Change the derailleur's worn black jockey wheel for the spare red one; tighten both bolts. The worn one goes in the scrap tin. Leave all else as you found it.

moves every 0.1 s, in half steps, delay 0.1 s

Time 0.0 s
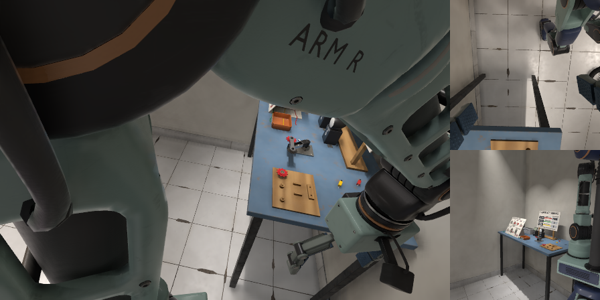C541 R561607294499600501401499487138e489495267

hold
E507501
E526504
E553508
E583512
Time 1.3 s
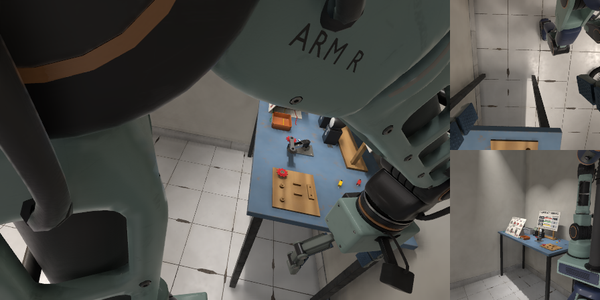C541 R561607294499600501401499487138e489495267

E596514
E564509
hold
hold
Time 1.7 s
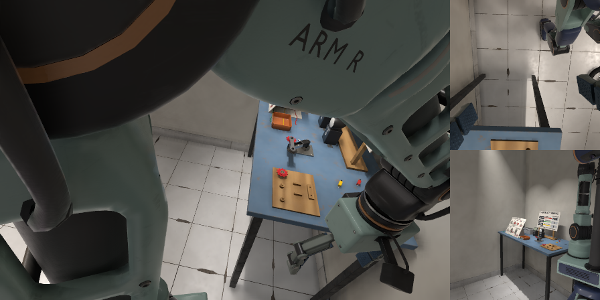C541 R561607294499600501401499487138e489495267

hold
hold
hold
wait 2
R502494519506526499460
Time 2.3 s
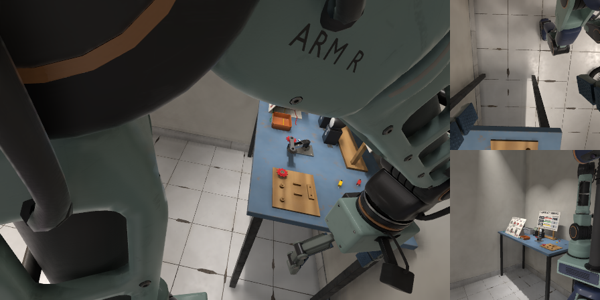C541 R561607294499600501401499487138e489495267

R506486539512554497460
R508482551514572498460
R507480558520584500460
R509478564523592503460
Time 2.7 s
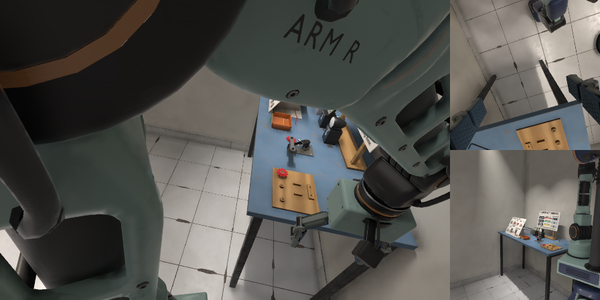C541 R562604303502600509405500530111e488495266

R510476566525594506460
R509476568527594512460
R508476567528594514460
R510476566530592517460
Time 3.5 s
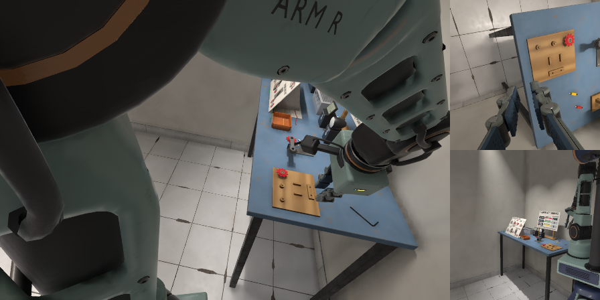C541 R566594332513592537516461591020e487495266

R508476567537588534500
R508476567537586538500
R508476567538582540500
R511476568539580544500
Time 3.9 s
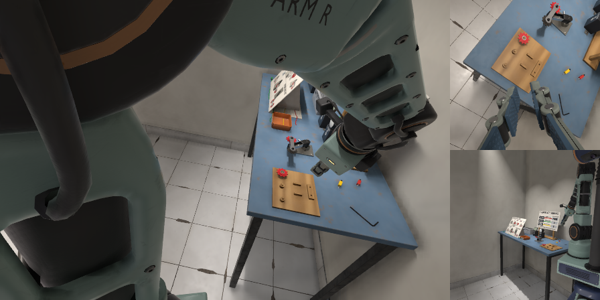C541 R569588346519584550575455548020e487495267

R509476564539574544500
R507476560539568542500
R506480552533558540500
R505484541528546533500
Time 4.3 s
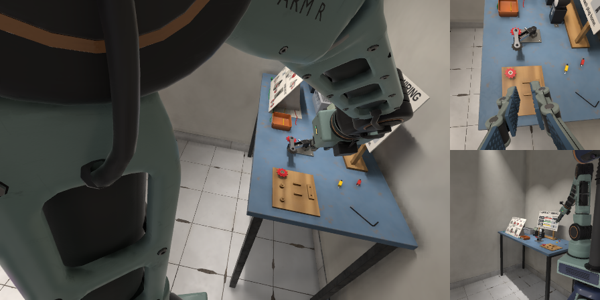C541 R571583360523575562597479489020e489495270

R503488531522534525500
R501494517513518514500
R500498504
hold
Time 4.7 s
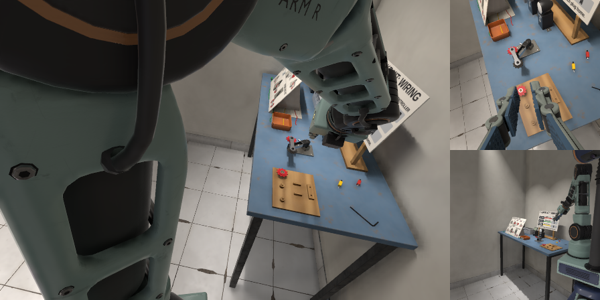C541 R571581366525571566594498467020e489495272

hold
R500500500500500500500 E498500
E483499
E455497
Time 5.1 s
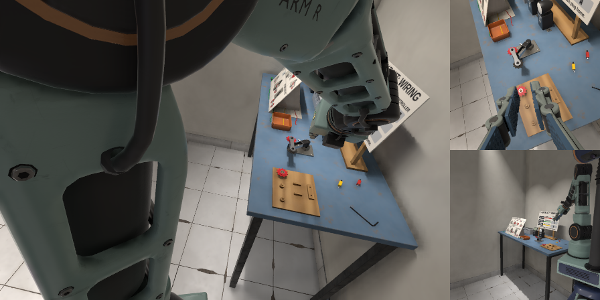C541 R571581365525571566594498467020e489495272

E421494
E391492
E371491
E365490
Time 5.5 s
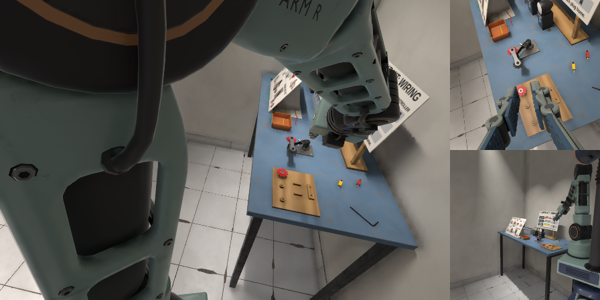C541 R571581365525571566594498467020e489495272

E374491
E396492
E430495
hold
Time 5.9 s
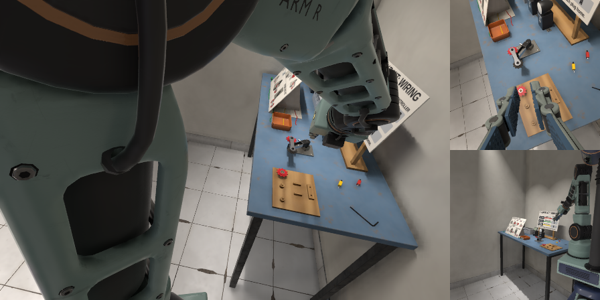C541 R571581365525571566594498467020e489495272

hold
hold
hold
hold
hold
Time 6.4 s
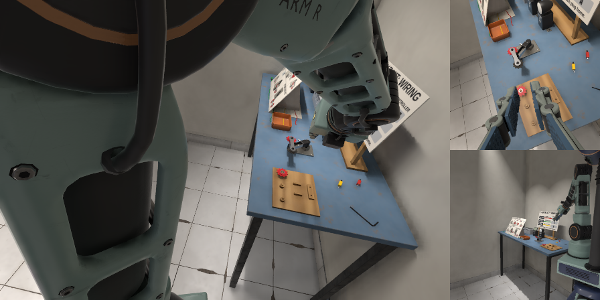C541 R571581365525571566594498467020e489495272

hold
B501501502
B504503508
B509507517
B514511526
B518515535
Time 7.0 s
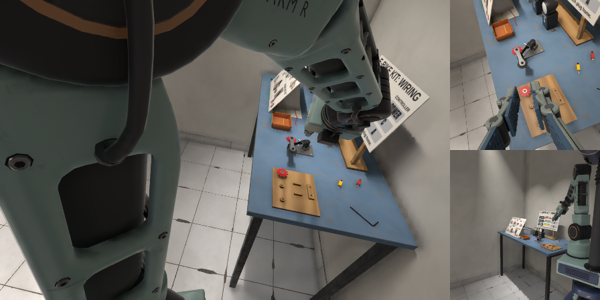C541 R567581369523571567595498470020e487495274

B521518542
B524521549
B527524555
B530527561
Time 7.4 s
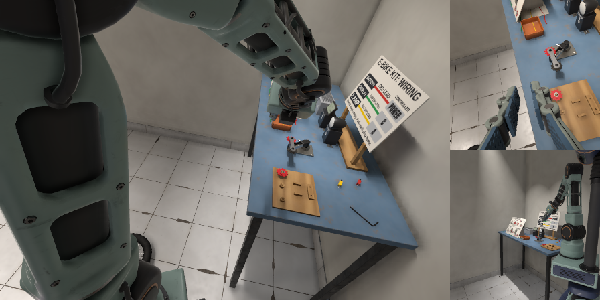C541 R543581387515571569598498482020e476495282

B533529567
R498500499 B536532572
B537533576
B538535579
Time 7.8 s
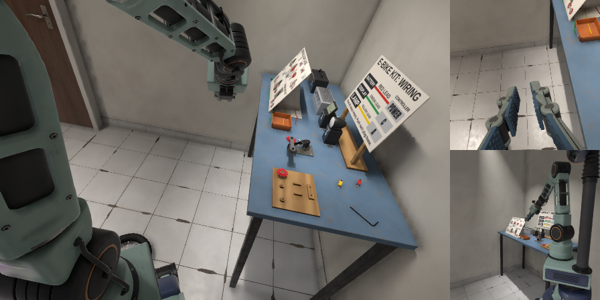C541 R501581408501571571600498502020e456495293

B539536581
B540536581
B540536582
B539536582
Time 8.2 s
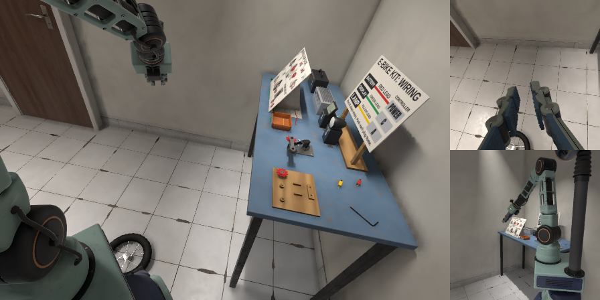C541 R445581423484571569597497526020e430495299

B539536580
B537534576
B536532573
B534530569
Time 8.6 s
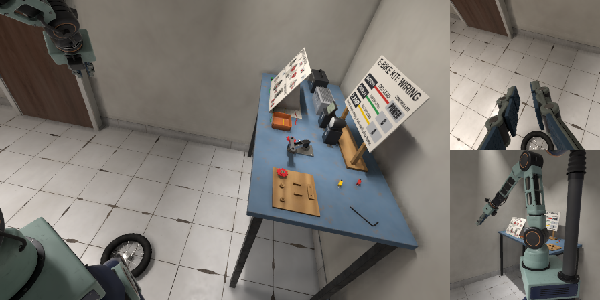C541 R388581423468571562587497548020e402495299

B531528564
B529525559
B526522553
B523520546
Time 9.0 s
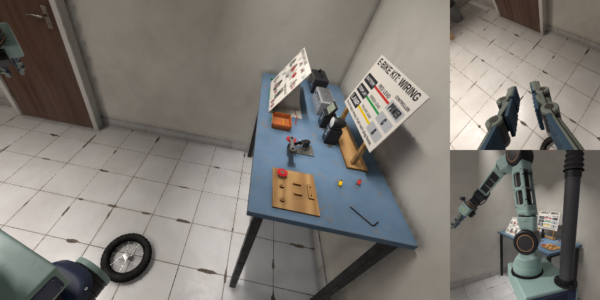C541 R342581412456571555576497565020e381495295

B519516538
B515512530
B511509521
B507506513
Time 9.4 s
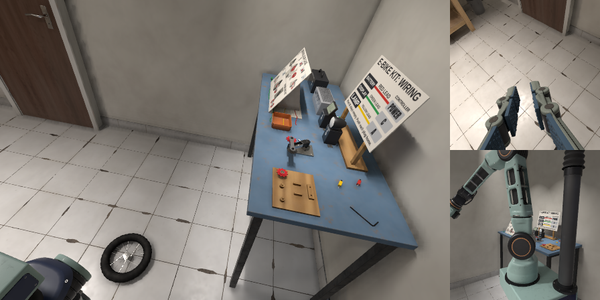C541 R316581402450571549568497573020e369495290

hold
B502500499
B505500494
B509500491
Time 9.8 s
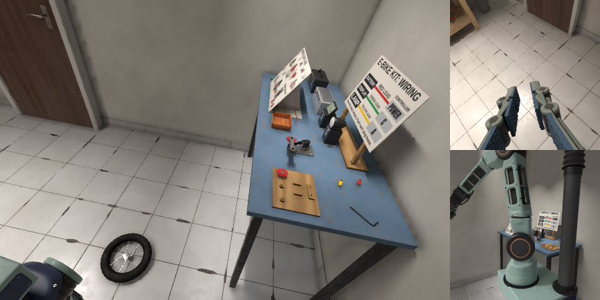C541 R311581400448571548566497575020e366495289

B512501487
B515501484
B519501480
B523501477
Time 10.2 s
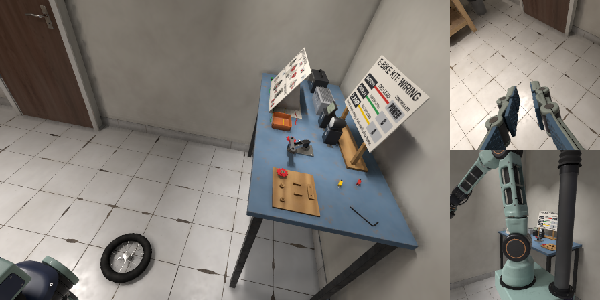C541 R311581403450571550569498572020e362495290

B526501474
B528502471
B531502467
B534501464
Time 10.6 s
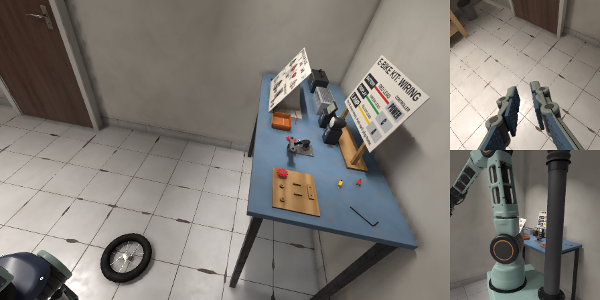C541 R310581411454571554574498567020e352495294

B537501461
B540501458
B544501454
B547501451
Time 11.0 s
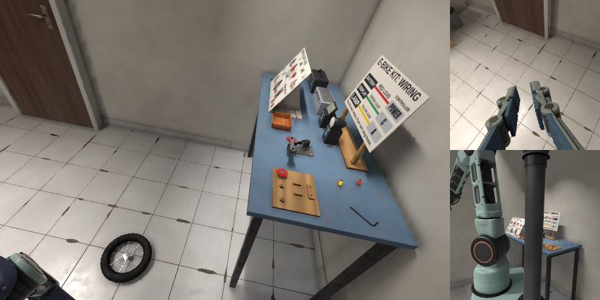C541 R311581422461571559582498558020e339495301

B549502449
B551501446
B554501443
B556501441
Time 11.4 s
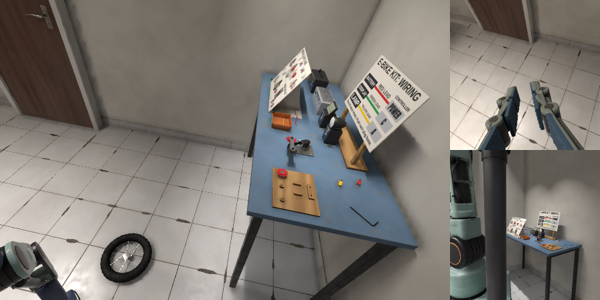C541 R314581436470571564590498544020e323495312

B558501439
B561501436
B563501434
B565501432
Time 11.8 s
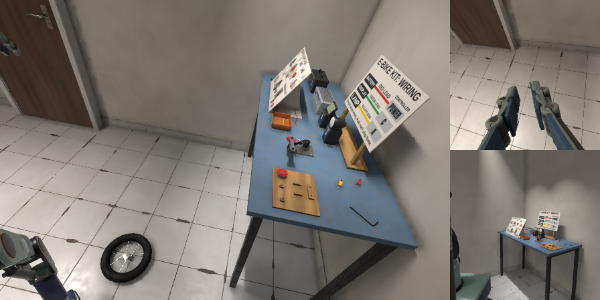C541 R321581452483571569596498527020e306495329

B567500430
B569500428
B570500427
B570500426
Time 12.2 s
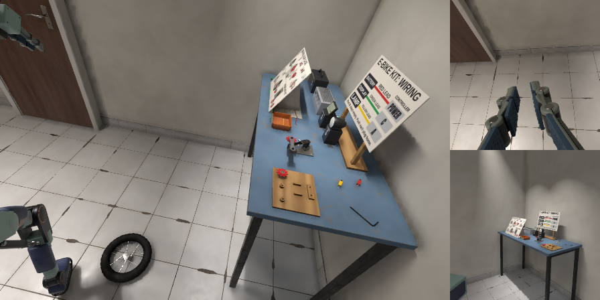C541 R331581468498571571600498506020e291495351

B571500425
B572500424
B574500423
B575500421
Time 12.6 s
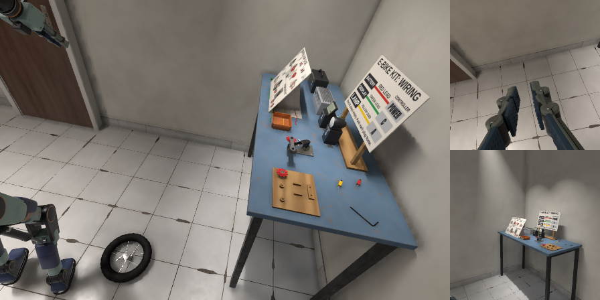C541 R347581483514571569599498483020e281495378

B575500422
B575500421
B576500420
B577500419
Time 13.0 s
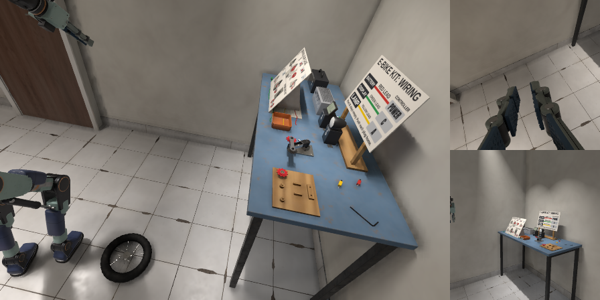C541 R366581495530571564592498460020e277495409

B576500420
B576500420
B576500420
B575500421
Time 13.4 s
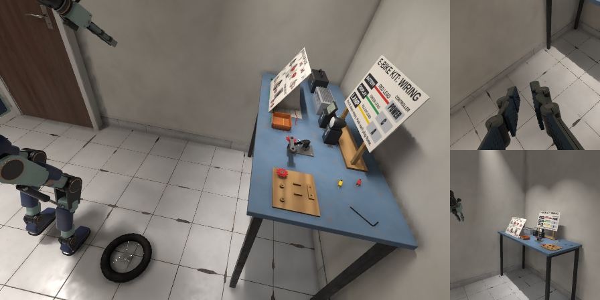C541 R388581501545571555579498439020e280495440

B575500422
B574500422
B574500422
B571500425
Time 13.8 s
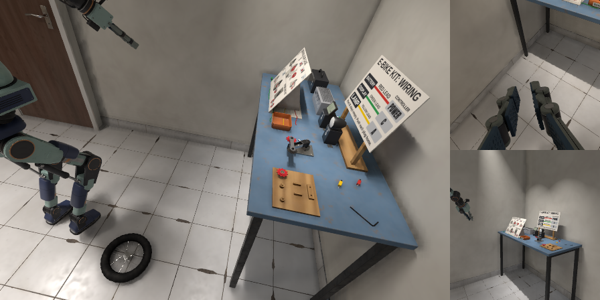C541 R410581502556571542562498422020e291495468

B571500426
B569500427
B568501428
B567501430
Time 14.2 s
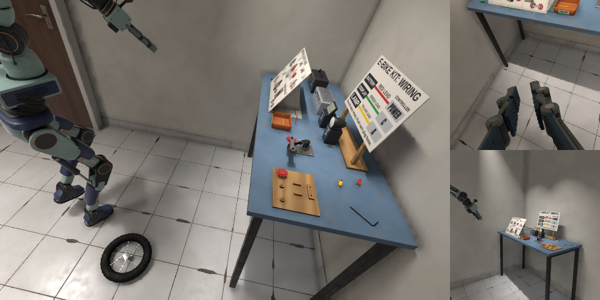C541 R431581499564571529543498410020e307495492

B566501432
B562501435
B561500436
B558500439
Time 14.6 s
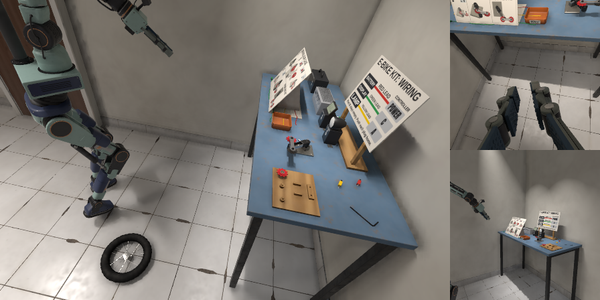C541 R449581491569571515523498403020e326495510

B556501441
B554502443
B551502446
B548501450
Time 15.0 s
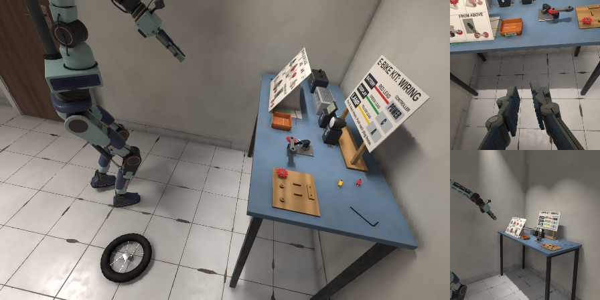C541 R463581481571571502505498400020e346495522

B546501452
B543501454
B540501458
B538501460
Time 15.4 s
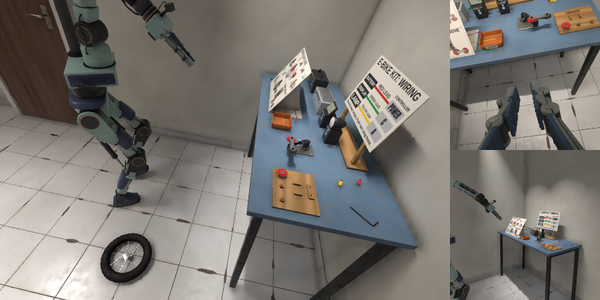C541 R473581472570571491490498401020e363495530

B535502463
B532502467
B528501471
B525501474
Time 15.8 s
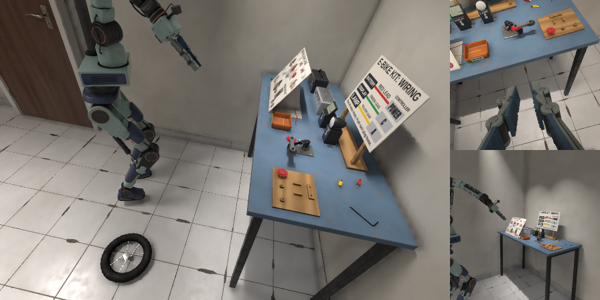C541 R480581464569571484479498402020e377495534

B521501477
B518501480
B515501484
B512501488
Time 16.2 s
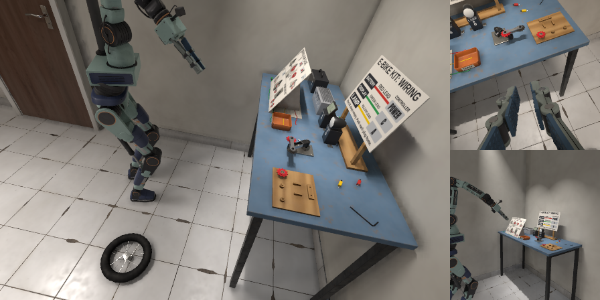C541 R483581458567571479472498404020e386495535

B509501491
B505500494
hold
hold
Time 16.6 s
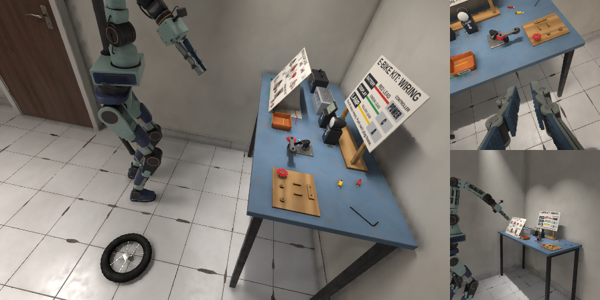C541 R485581455567571477469498405020e390495535

hold
hold
hold
hold
B504498497
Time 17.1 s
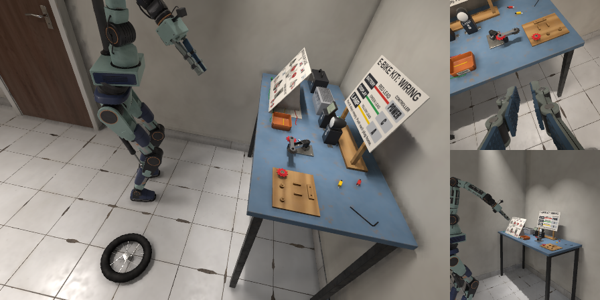C541 R484581455567571477469498405020e390495535

B511495492
B519491485
B525487480
B532484475
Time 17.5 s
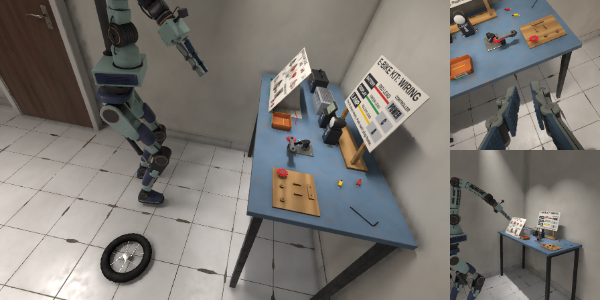C541 R487581451566571475467497406020e394495534

B538481470
B543477466
B547475462
B552472458
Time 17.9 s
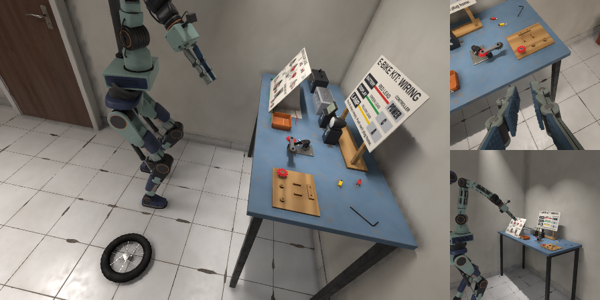C541 R495581436564571469459497409020e410495526

B556471455
B559469454
B561468452
B562467450
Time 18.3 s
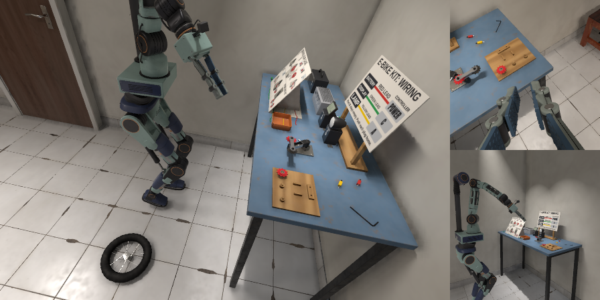C541 R505581411559571461447498415020e433495511

B562466450
B561467451
B561467451
B560468452
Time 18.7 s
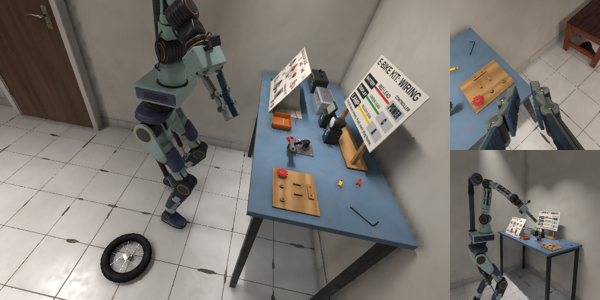C541 R513581381552571453435498424020e456495492

B557470455
B553472458
B548475461
B544477464
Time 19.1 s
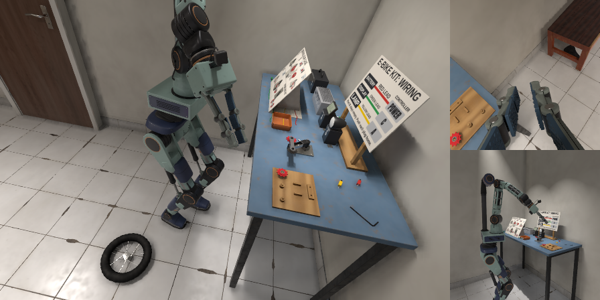C541 R515582353545571446425498434020e475495470

B538480469
B533483474
B527487479
B521490484
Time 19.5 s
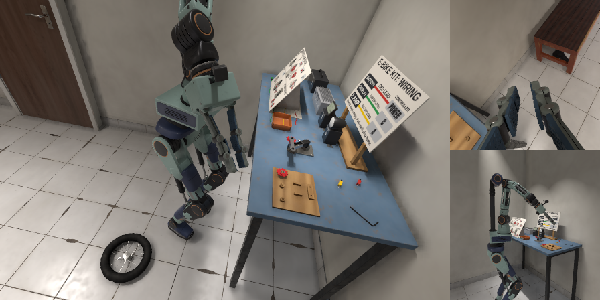C541 R514581333540571442419498442020e486495454

B513494490
B506497495
hold
hold
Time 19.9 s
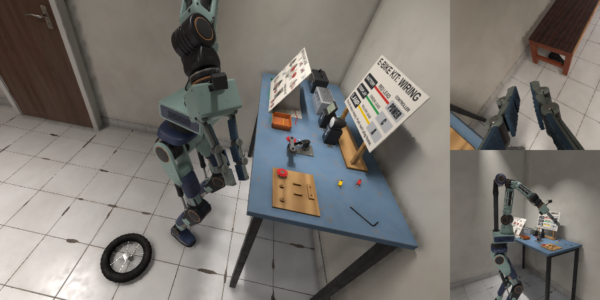C541 R514582326538571440417498444020e489495448

hold
hold
R529508513504494500500
R558516527509490500500
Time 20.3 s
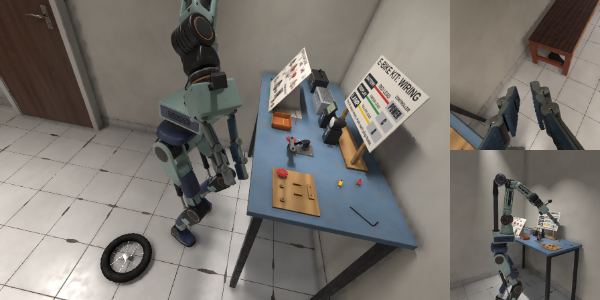C541 R514581327538571440417498444020e489495448

R580520536512486501500
R590522542513482503500
R596526548513480503500
R597528556515480504500
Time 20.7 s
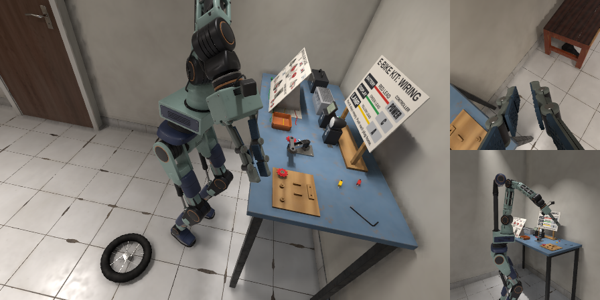C541 R530585334543576450423502436020e491496448

R594528563515480504500
R589526567515480504500
R586528573516480505500
R583528577515482508500
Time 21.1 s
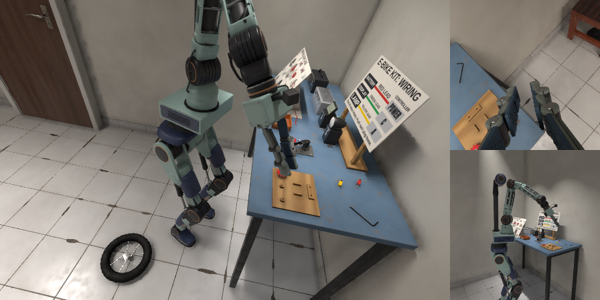C541 R550592347547582466433507426020e494496447

R579528581513482509500
R575526588513480509500
R567526590514480511500
R564528593513480513500
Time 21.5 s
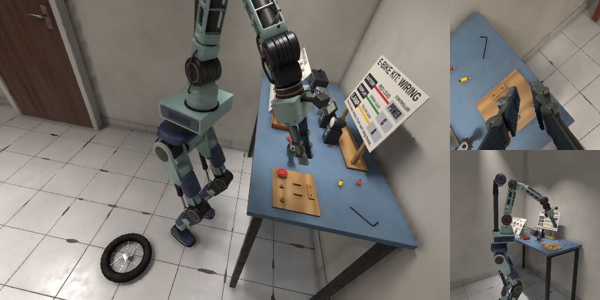C541 R568598365545587481444511418020e498496446

R556528595511482513500
R553526601512482514500
R545526603508480516500
R539526606507480519500
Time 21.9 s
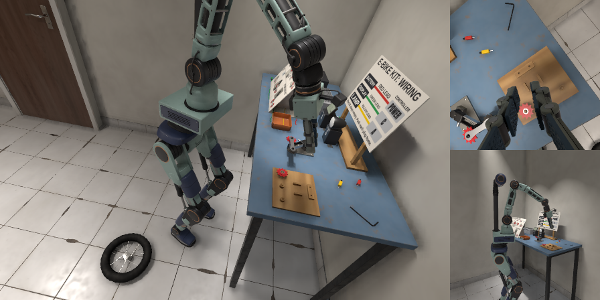C541 R580604386537593495454513412020e503497447

R532526609505480520500
R527524607505482520500
R520524611502482521500
R513524607499482521500
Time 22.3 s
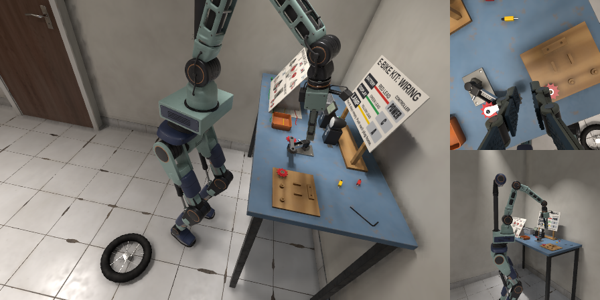C541 R588609410522597504466511407020e508498449

R506518589497484517500
R502512566497488513500
R498510555497492513500e518504522
R499514552496492511500e524506539
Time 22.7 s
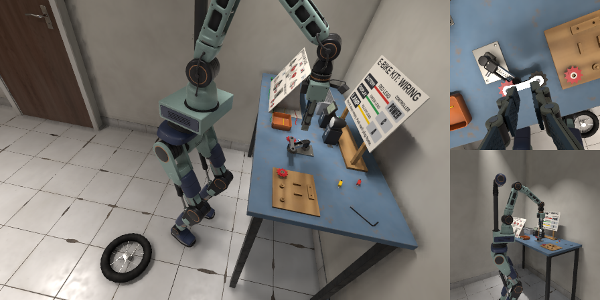C541 R589613429509600503476505403020e513498453

R501530551496492511500e533508544
R497546544496492509500e538512539
R497550526e535512525
R499542512e525510510
